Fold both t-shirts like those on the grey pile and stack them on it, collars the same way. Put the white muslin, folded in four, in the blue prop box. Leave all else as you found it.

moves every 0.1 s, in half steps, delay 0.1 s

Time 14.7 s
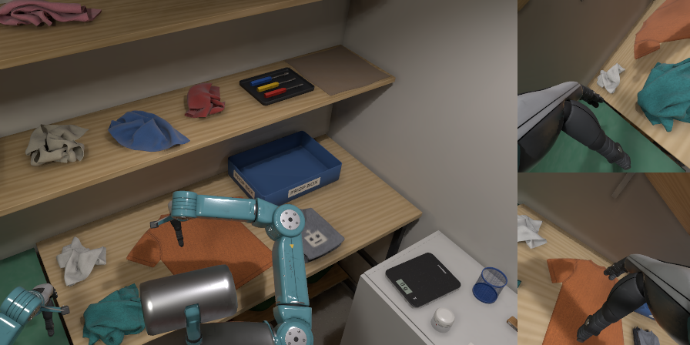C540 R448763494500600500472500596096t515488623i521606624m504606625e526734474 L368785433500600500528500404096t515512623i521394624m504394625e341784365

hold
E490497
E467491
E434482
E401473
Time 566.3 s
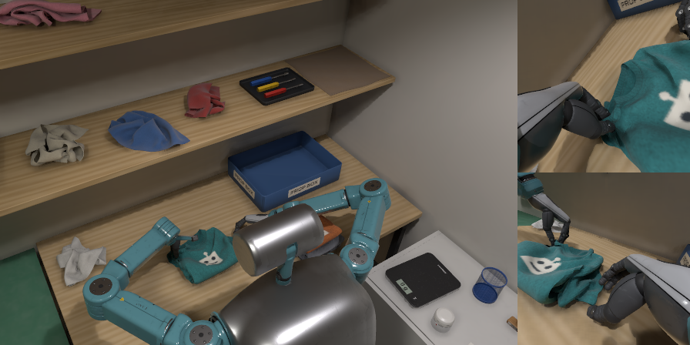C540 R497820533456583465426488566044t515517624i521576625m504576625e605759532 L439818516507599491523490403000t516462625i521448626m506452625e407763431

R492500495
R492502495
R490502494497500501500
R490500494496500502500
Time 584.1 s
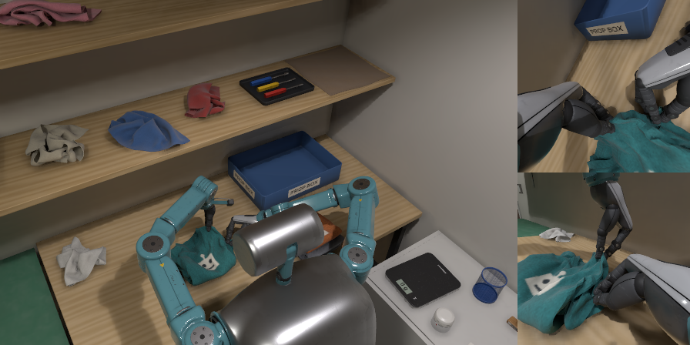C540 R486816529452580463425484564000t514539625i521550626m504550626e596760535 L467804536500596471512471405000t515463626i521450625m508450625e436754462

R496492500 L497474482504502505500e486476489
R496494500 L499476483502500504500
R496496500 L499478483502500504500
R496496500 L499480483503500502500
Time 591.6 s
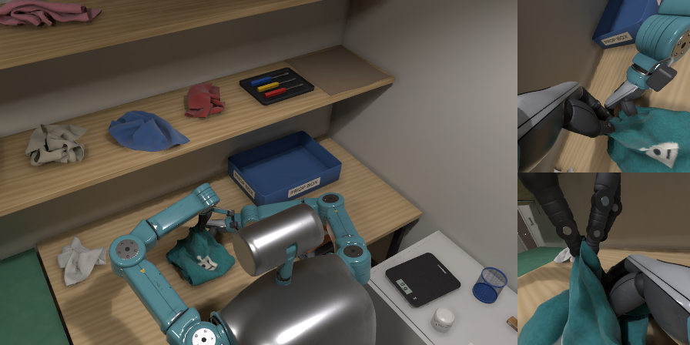C540 R455815520444558441424493564018t515530624i521563625m504563625e572779535 L463788520486598486512487402000t514463626i521450626m508449625e423742449

Re504560482
Re502560478
Re500558474
R506498509e502542478
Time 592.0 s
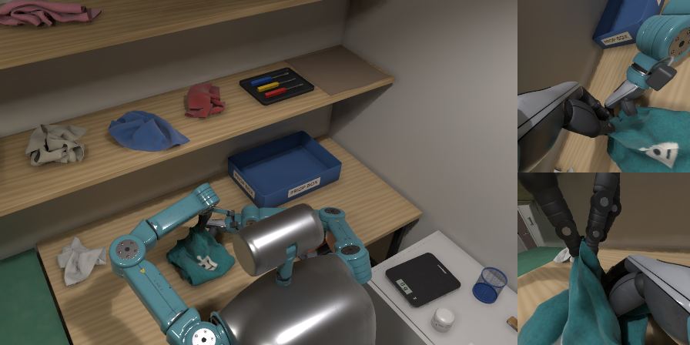C540 R455815520444558441424492564018t515530624i521563625m504563625e574792531 L463789520486598486512487402000t514463626i521450626m508449625e423743449

R513496520503502499500e511518490 L501502503
R521492527504502498500 L502504508
R524490529504502498500 L503504511
R528488531504502498500 L503504511499500497500
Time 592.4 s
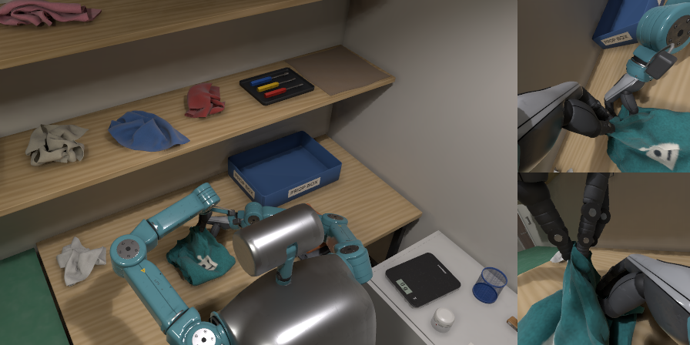C540 R459814525444559442424492565018t515530624i521563625m504563625e575797529 L463789521486598486512487402000t514463626i521450626m508449625e423743449

R529488532504502498500 L503506511
R534488533505502496500 L501510513498500499500
R538490533504502493500 L502512515497500498500
R538488533507502493500 L504514519495500497500
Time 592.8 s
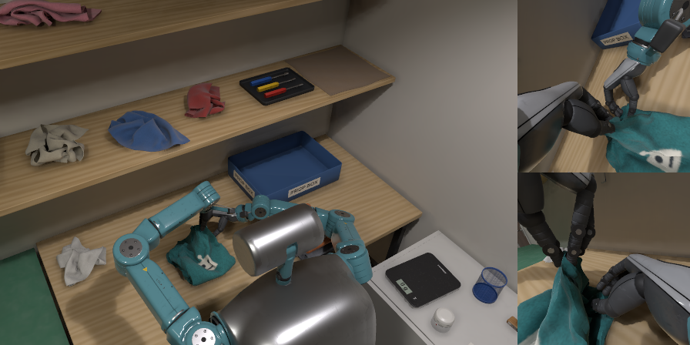C540 R465811532445563445425492566018t515530624i521563625m504563625e581794530 L463791524487598484512486402000t514463626i521450626m508449625e425744451

R540488534507502493500 L503516521495500497500
R544486532507502493500 L502518523495500497500e517504515
R545486530508502491500 L503522525495500497500
R545484526510502488500 L505522527495498497500
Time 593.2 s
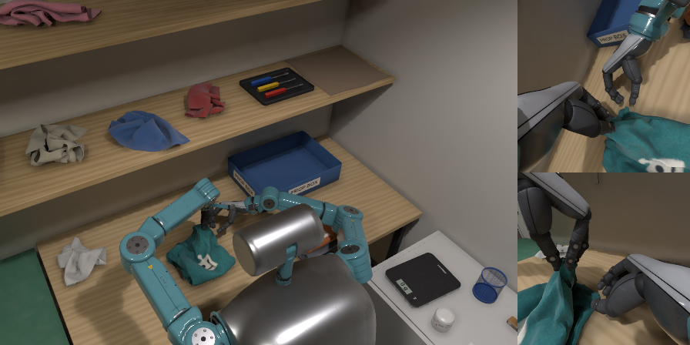C540 R474809539447568450426492567018t515530624i521563625m504563625e587790531 L464794528490598480512481402000t514463626i521450626m508449625e428746454

R546482521511502486500 L504524524493498496500
R545478519513504482500 L504524524494500494500
R543476518514504481500 L504526524495500492500
R540476516512504481500 L504528524497498493500
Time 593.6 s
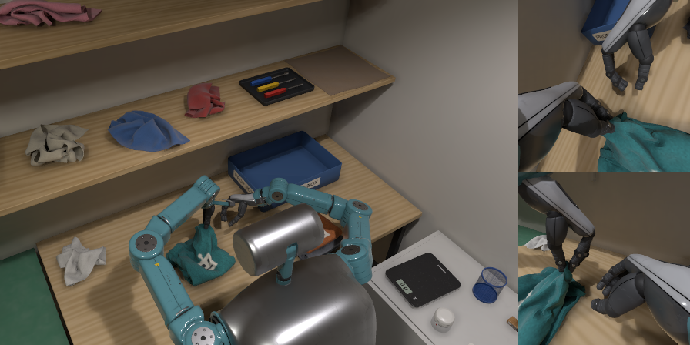C540 R484805544454578458427494568018t515530624i521563625m504563625e594784532 L465799533494597475511476404000t514463626i521450626m508449625e432749459

R538478512511504483500 L503530521496498495500
R534480510511504483500e514466504 L503532518496500495500
R528484508511504483500 L505534515497500493500
R522486507511506483500 L501534513498498492500
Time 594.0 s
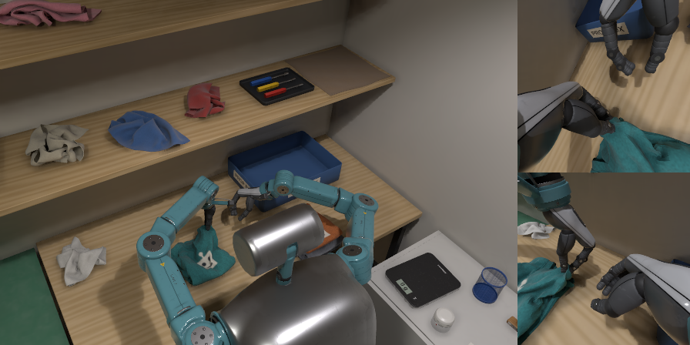C540 R493801547464587466429498570018t515530624i521563625m504563625e597777533 L466806537498596472511473404000t514463626i521450625m508449625e436754462

R518488504510506485500 L503534511498498492500
R511492502 L502522508
R503496502502500497500 L501510503
hold
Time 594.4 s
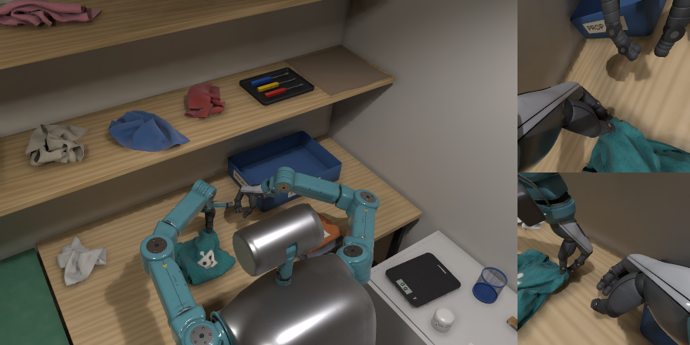C540 R496799548470591472431500572018t515530624i521563625m504563625e598773534 L467812539503596471511471405000t514463626i521450626m508449625e438758463

hold
L501504498
L500510496
L499516494
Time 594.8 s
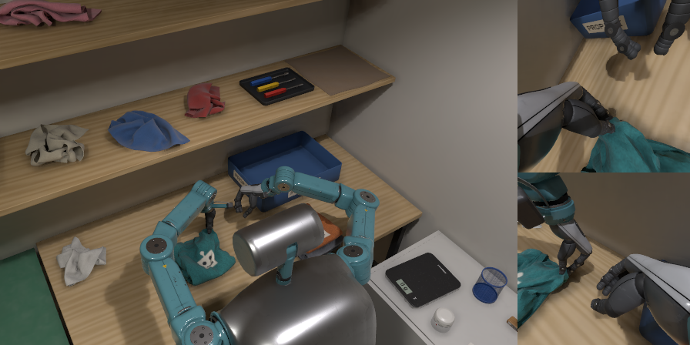C540 R496799548471591472431500572018t515530624i521563625m504563625e598773534 L467812539503596471511471405000t514463626i521450626m508449625e438758463

L499518494499500497500
L500518496
L500516496
hold
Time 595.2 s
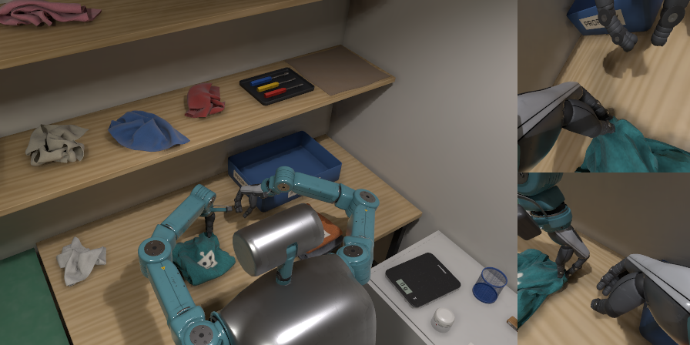C540 R496799548471591472431500572018t515530624i521563625m504563625e598773534 L467816538504596471510471405000t515463626i521450626m508449625e437761463

hold
hold
L500502500t505465483i497521489m497510494
L500502500499500502500t502486493i499502498m497496498
Lt501513499i500479502m497480501
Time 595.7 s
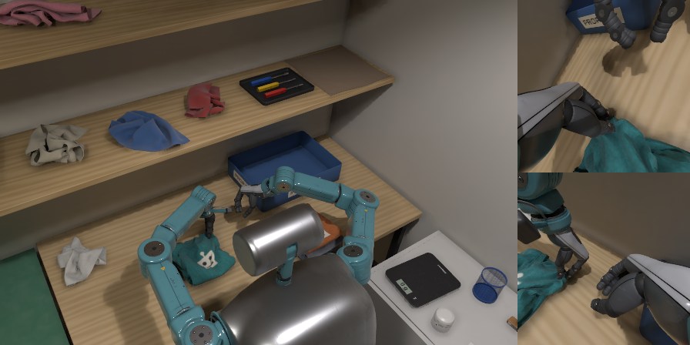C540 R496799548471591472431500572018t515530624i521563625m504563625e598773534 L467817538504596471511471405000t515462626i522450626m508449625e436761462

Lt500524500i500474500m499473501
Lt501527500i500476499m498478500
L501500498t500514499
Lt500504500m499497500
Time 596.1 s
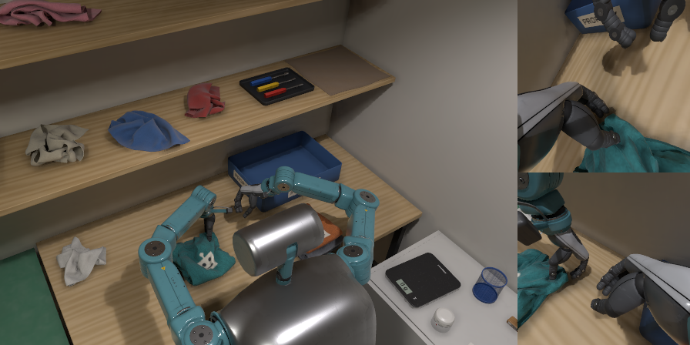C540 R496799548471591472431500572018t515530624i521563625m504563625e598773534 L467817538503595470511470405045t515484624i521424626m505423625e437761463

Li500499500
hold
Lt500499500
Rt500497500i500503500m500504500 L500498500
R500500500501502498500t500491500i500509500m500509500 L499482502
R499500502502504497500t500486500i500514500m500514500 L498464503502500501500
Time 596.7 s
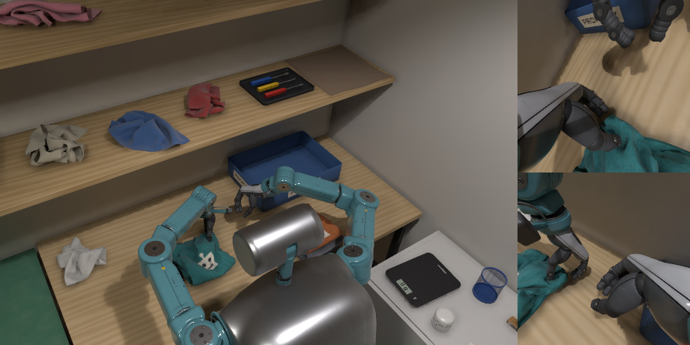C540 R496799548471591472431500572019t515530624i521564625m504564625e598773534 L467817538503595470511470405048t515485625i521421625m504421625e437761463

R497500501504504498500m500511500 L498456503e499472497
R496500502505504496500 L494458501503498499500e494472494
R493500503503506492500 L486464496506492499500
R488498504503508488500m500501500 L474468489507484497500
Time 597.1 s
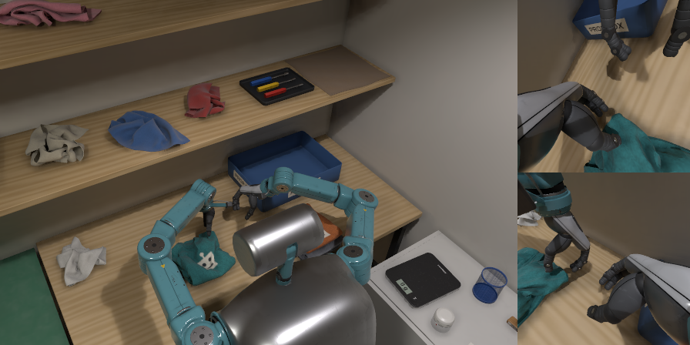C540 R496799549472593475433500574046t515517624i521578625m504577625e596773534 L466809538503596472511472405048t515485625i521421625m504421625e436756462

R482498503504510486500 L457474478507478497500
R476496504504510486500 L444476472507476497500
R471496501502512485500 L438482468506474499500
R469496497503512483500 L439488466506474499500
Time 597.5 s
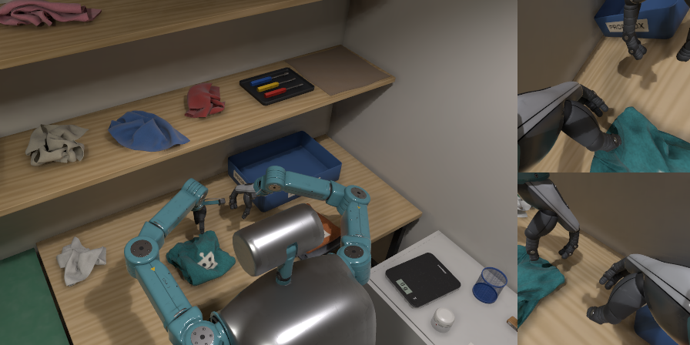C540 R492799550479595479438504578047t515516624i521578625m504578625e589771536 L458803534509597478525476406048t515485625i521421625m504421625e428753456

R465498492503512483500 L443496467503474502500e462488459
R457500490502512482500 L446500466501472506500
R450502485502512482500 L450500466500472507500
R447506483502512482500 L454500469499474506500
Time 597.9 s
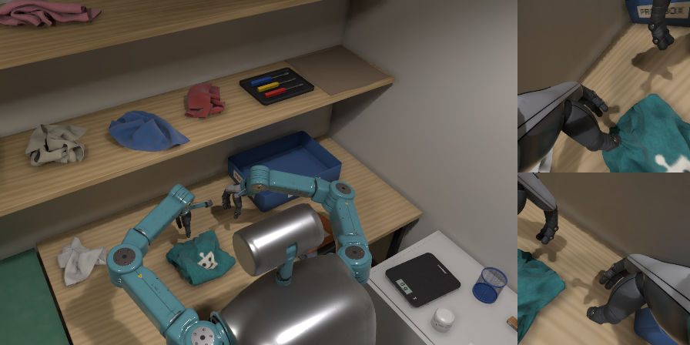C540 R485798549489598481446510584047t515516624i521578625m504578625e575767537 L446801527511598483543480412048t515485625i521421625m504421625e419751447

R448506481501512484500 L462500474500474504500
R452508482501510487500 L473502479500476504500
R455512481503508488500 L480504483501482503500
R461516480502506489500 L486508489500486500500
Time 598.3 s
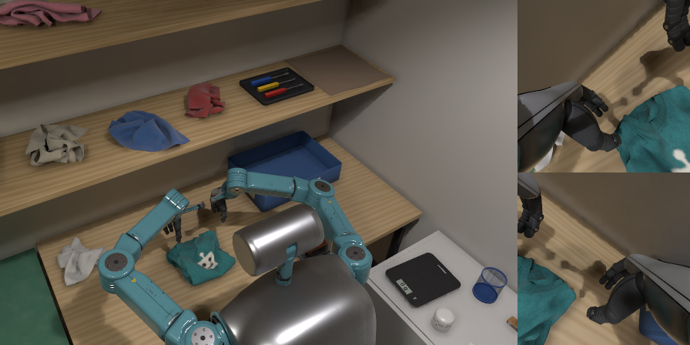C540 R474799545500598482455516588047t515516624i521578625m504578625e557764535 L437801521510598485560482422048t515485625i521421625m504421625e416751443

R464518478502506489500 L488512493500486500500
R467520477505506489500e451492481 L499510497499488502500
R477516481 L506506501
hold
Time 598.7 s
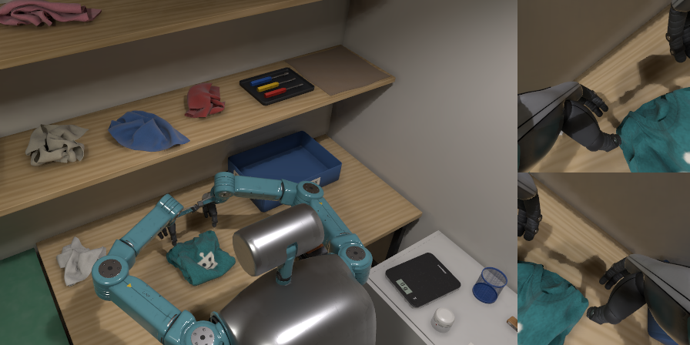C540 R467802541502598480458519589047t515516624i521578625m504578625e549764532 L434804519516598490566482427048t515485625i521421625m504421625e412753438

hold
hold
R495508492512500484500 L512496503490500512500
R496510491513492482500 L512496503490506515500
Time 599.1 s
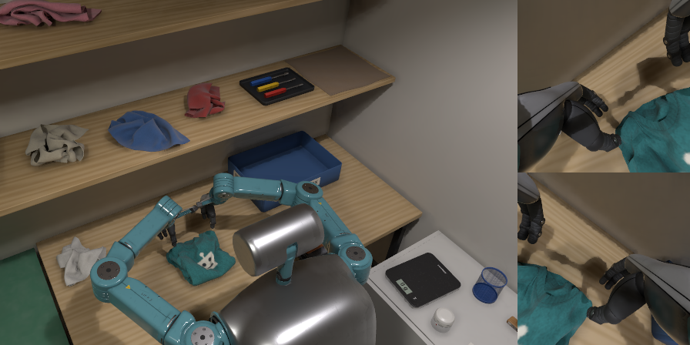C540 R467803541501598480457519589047t515516624i521578625m504578625e549765532 L434804519517598491566482427048t515485625i521421625m504421625e412753438

R498510492516488482500 L514496504492510516500
R498510492516486482500 L514498504492510516500e518482523
R498512492518484483500 L512498503490512515500e518480523
R496514491518482483500 L512498503490514515500
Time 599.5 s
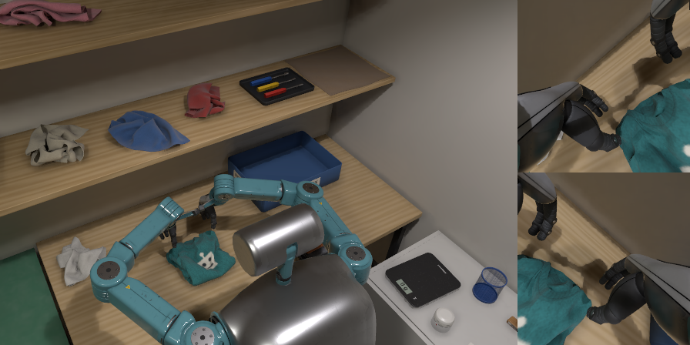C540 R467803540505599484448516584047t515516624i521578625m504578625e550765532 L434805519511599489560485421048t515485625i521421625m504421625e412753438

R496516491517482485500 L514500504493514512500
R495520490515482488500 L516504505495516508500
R492526490514482490500 L516510505495516508500
R489528491513482491500 L516516505496516507500
